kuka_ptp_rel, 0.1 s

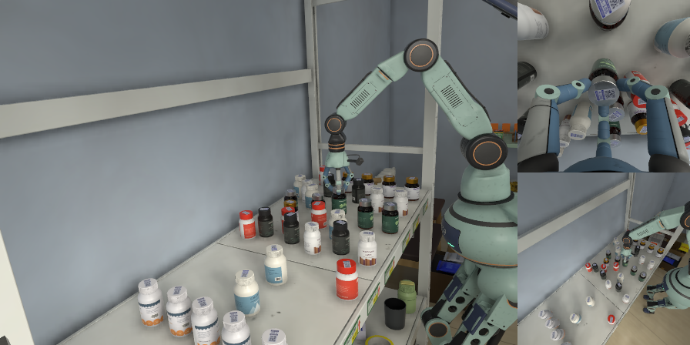R joints 12 20 107 2 46 -41, 446 -98 131, -1 0 -100, 89 46 0, 39, tips 0 -29 146, 25 15 145, -22 13 145. Torso joints 291. Base. Camera 588 1271 601, 11 -96 -27, -99 -9 -8

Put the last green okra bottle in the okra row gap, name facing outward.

PTP_REL {A1 -0.57, A2 0.27, A3 0.13, A4 -0.09, A5 -0.39, A6 -5.65}
GRIP(24.4)
